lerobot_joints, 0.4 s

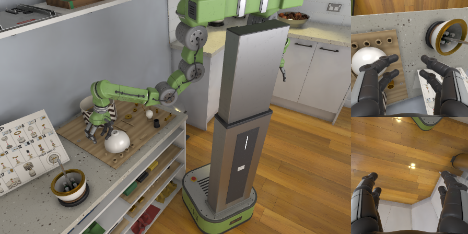R joints 66 -15 47 77 55 -141 -56, 232 -542 900, 0 0 -100, 71 71 0, 126, tips 18 -74 147, 18 74 147, -18 74 147, -18 -74 147. L joints 89 -1 43 73 135 125 -21, 78 693 960, -3 27 -96, -38 89 26, 45, tips 19 30 146, 18 -31 146, -18 -31 147, -18 31 147. Torso joints 783. Base. Camera -865 704 1734, 73 -32 -61, -42 -91 -3
{"right_j1.pos": 66.3, "right_j2.pos": -14.8, "right_j3.pos": 47.5, "right_j4.pos": 76.6, "right_j5.pos": 54.8, "right_j6.pos": -141.2, "right_j7.pos": -56.4, "right_grip.pos": 100, "right_thumb_x.pos": 18.4, "right_thumb_y.pos": -73.8, "right_thumb_z.pos": 146.7, "right_index_x.pos": 18.4, "right_index_y.pos": 73.7, "right_index_z.pos": 146.7, "right_middle_x.pos": -18.4, "right_middle_y.pos": 73.7, "right_middle_z.pos": 146.7, "right_ring_x.pos": -18.4, "right_ring_y.pos": -73.7, "right_ring_z.pos": 146.7, "left_j1.pos": 89.4, "left_j2.pos": -1.0, "left_j3.pos": 43.4, "left_j4.pos": 73.3, "left_j5.pos": 134.7, "left_j6.pos": 124.5, "left_j7.pos": -21.0, "left_grip.pos": 36, "left_thumb_x.pos": 18.7, "left_thumb_y.pos": 30.5, "left_thumb_z.pos": 146.3, "left_index_x.pos": 18.4, "left_index_y.pos": -30.5, "left_index_z.pos": 146.4, "left_middle_x.pos": -18.4, "left_middle_y.pos": -30.6, "left_middle_z.pos": 146.6, "left_ring_x.pos": -18.4, "left_ring_y.pos": 30.7, "left_ring_z.pos": 146.7, "t1.pos": 782.9, "forward.pos": 0.0, "left.pos": 0.0, "turn_left.pos": 0.0}

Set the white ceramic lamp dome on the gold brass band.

{"right_j1.pos": 66.3, "right_j2.pos": -14.8, "right_j3.pos": 47.5, "right_j4.pos": 76.6, "right_j5.pos": 54.9, "right_j6.pos": -141.2, "right_j7.pos": -56.4, "right_grip.pos": 100, "right_thumb_x.pos": 18.4, "right_thumb_y.pos": -73.8, "right_thumb_z.pos": 146.7, "right_index_x.pos": 18.4, "right_index_y.pos": 73.6, "right_index_z.pos": 146.7, "right_middle_x.pos": -18.4, "right_middle_y.pos": 73.6, "right_middle_z.pos": 146.7, "right_ring_x.pos": -18.4, "right_ring_y.pos": -73.6, "right_ring_z.pos": 146.7, "left_j1.pos": 78.9, "left_j2.pos": -3.9, "left_j3.pos": 45.4, "left_j4.pos": 68.6, "left_j5.pos": 129.2, "left_j6.pos": 134.7, "left_j7.pos": -26.2, "left_grip.pos": 36, "left_thumb_x.pos": 18.7, "left_thumb_y.pos": 30.6, "left_thumb_z.pos": 146.3, "left_index_x.pos": 18.4, "left_index_y.pos": -30.6, "left_index_z.pos": 146.3, "left_middle_x.pos": -18.4, "left_middle_y.pos": -30.6, "left_middle_z.pos": 146.6, "left_ring_x.pos": -18.4, "left_ring_y.pos": 30.6, "left_ring_z.pos": 146.7, "t1.pos": 782.9, "forward.pos": 0.0, "left.pos": -0.1, "turn_left.pos": 0.0}
